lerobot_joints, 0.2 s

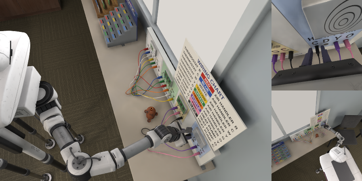R joints 66 98 -100 90 -97 36 20, 917 -173 883, 71 14 -70, 19 -98 0, 28. Torso joints 569. Base. Camera 609 -462 1850, 6 52 -85, 99 -12 0
{"j1.pos": 65.7, "j2.pos": 98.2, "j3.pos": -99.9, "j4.pos": 90.2, "j5.pos": -96.6, "j6.pos": 35.8, "j7.pos": 20.4, "grip.pos": 25, "t1.pos": 569.5, "forward.pos": 0.0, "left.pos": 0.0, "turn_left.pos": 0.0}

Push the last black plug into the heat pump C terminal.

{"j1.pos": 68.9, "j2.pos": 100.6, "j3.pos": -97.8, "j4.pos": 93.9, "j5.pos": -94.8, "j6.pos": 37.3, "j7.pos": 20.5, "grip.pos": 25, "t1.pos": 569.5, "forward.pos": 0.2, "left.pos": 0.0, "turn_left.pos": 0.0}
